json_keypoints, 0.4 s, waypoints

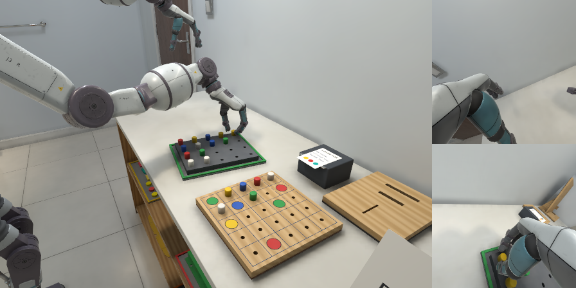R 854 -340 56, 0 1 -100, 40 -91 -1, 22, tips 21 36 154, 34 79 155, 9 79 154. L 878 -3 340, 0 0 -100, -100 0 0, 119, tips 22 14 152, 30 -130 154, 6 -130 154. Camera 174 -1078 512, 55 69 -47, 77 -64 -3
{"right": {"points": [854.0, -340.8, 175.7, 845.8, -320.2, 55.9, 862.9, -358.9, 55.6], "thumb": [20.9, 36.5, 153.6], "index": [34.0, 79.3, 154.9], "middle": [8.6, 79.1, 154.1]}, "left": {"points": [878.6, -2.6, 459.9, 809.0, -2.6, 340.0, 948.0, -2.6, 339.8], "thumb": [21.5, 13.5, 151.9], "index": [29.9, -129.7, 153.6], "middle": [5.8, -130.2, 154.5]}}

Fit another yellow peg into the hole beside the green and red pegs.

{"right": {"points": [854.0, -340.8, 166.0, 846.3, -320.4, 46.2, 863.2, -358.6, 45.9], "thumb": [20.9, 36.5, 153.2], "index": [34.0, 78.8, 154.4], "middle": [8.6, 79.2, 154.3]}, "left": {"points": [878.9, -2.7, 460.5, 809.2, -2.6, 340.6, 948.2, -2.6, 340.5]}}
